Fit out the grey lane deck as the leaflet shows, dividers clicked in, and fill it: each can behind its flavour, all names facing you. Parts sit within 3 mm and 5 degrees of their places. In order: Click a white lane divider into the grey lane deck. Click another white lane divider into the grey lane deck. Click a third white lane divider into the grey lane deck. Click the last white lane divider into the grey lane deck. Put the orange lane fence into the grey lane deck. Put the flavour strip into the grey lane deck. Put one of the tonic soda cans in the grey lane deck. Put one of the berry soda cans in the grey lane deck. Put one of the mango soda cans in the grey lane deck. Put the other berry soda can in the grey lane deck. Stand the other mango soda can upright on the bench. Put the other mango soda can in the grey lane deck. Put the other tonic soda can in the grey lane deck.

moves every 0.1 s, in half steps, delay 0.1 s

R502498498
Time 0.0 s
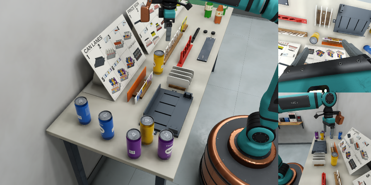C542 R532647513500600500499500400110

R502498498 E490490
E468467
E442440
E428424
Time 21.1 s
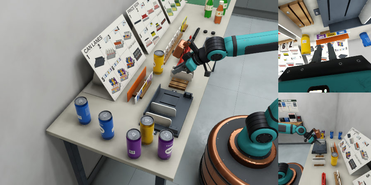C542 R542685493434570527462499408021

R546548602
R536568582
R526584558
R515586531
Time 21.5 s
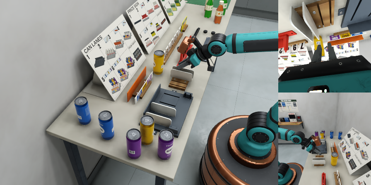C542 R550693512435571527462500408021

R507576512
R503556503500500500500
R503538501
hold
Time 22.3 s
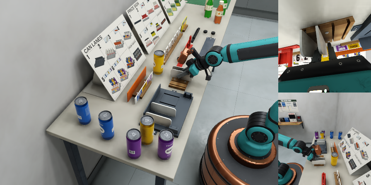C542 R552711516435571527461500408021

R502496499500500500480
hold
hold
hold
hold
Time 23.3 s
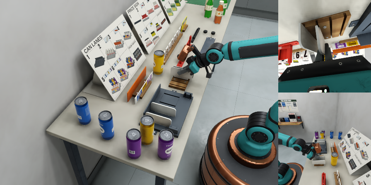C542 R551704514435571527461500408005

R457448403
R453458394
R452468388
R452472388
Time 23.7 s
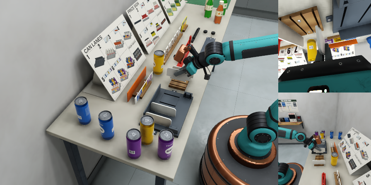C542 R543695497435571528461501408005

R450480387
R450488389
R455514395
R462538410
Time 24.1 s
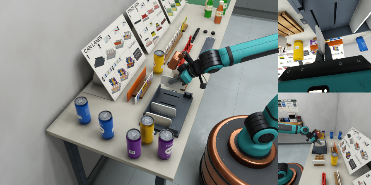C542 R534692476435571528461501408005

R476558443
R491566473
R499554494
R502538499
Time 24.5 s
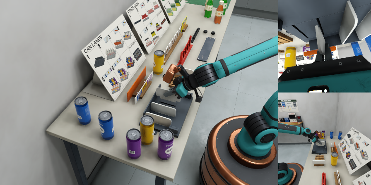C542 R530703466435571528461500408005

R502518499
hold
hold
hold
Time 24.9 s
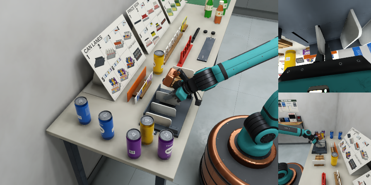C542 R530706466435571527461500408005

hold
R501500502
R501504502
R502506499
R502508499
R502508499
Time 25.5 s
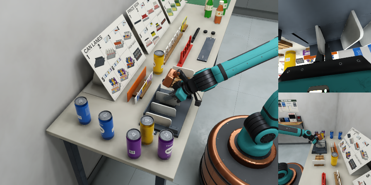C542 R530707466435571527461500408005

R500510500
R502510499
R503510501
R503508501
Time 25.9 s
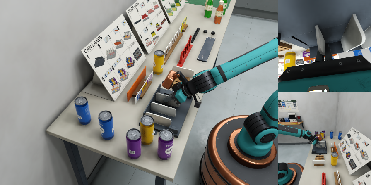C542 R530710466435571527461500408005

R503510501
R501514502
R500518500
hold
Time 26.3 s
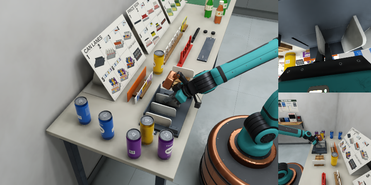C542 R530710466435571527461500408005

R501514502
R501510502
R501506502
R501500502
R500496500
hold
hold
R502498499
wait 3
R503498501500500500516
hold
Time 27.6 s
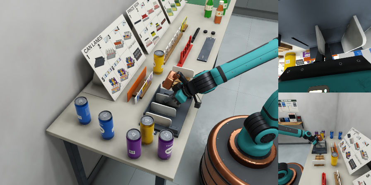C542 R530710466435571527461500408005

hold
hold
hold
hold
R500470500
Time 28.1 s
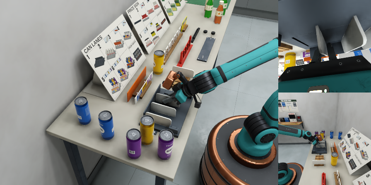C542 R530710466435571527461500408021

R500442500
R503408503
R507394512
R516390532
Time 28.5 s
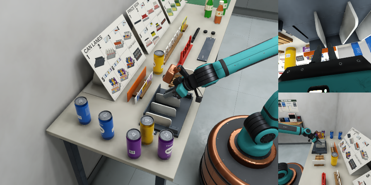C542 R530699467435571527461500408021

R526402556
R538424580
R544446596
R548466606
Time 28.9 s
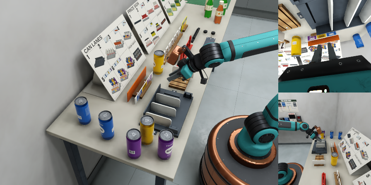C542 R535682478435571527462500408021

R550482609
R550496611
R552506611
R549520609
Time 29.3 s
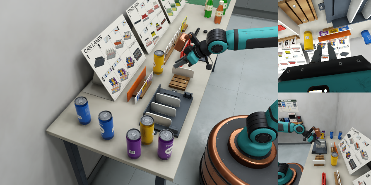C542 R544679498435571526462499408021

R549534608
R544556597
R538574582
R527594556
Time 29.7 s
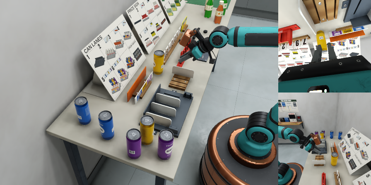C542 R552686517434571526462499407021

R516602534
R508594514
R504576505
R503552501
